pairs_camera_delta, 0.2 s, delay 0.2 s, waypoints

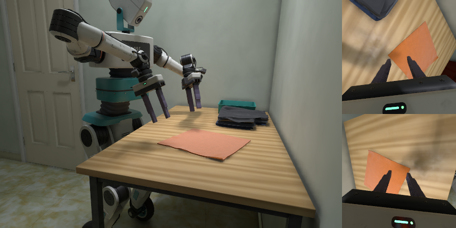R -43 15 947, 35 93 3, -83 30 46, 54. L 125 -32 1162, 15 97 -16, 39 -21 -89, 59. Base. Camera 1120, 2 -98 -22

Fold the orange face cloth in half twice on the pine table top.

R: position x=+15 y=+1 z=-4 rotation rx=+1.3 ry=+1.3 rz=+2.7 grip=+2 | L: position x=+8 y=+4 z=-15 rotation rx=+2.3 ry=-3.8 rz=+0.7 grip=+1 | base forward=+0 left=+0 turn_left=+0.0
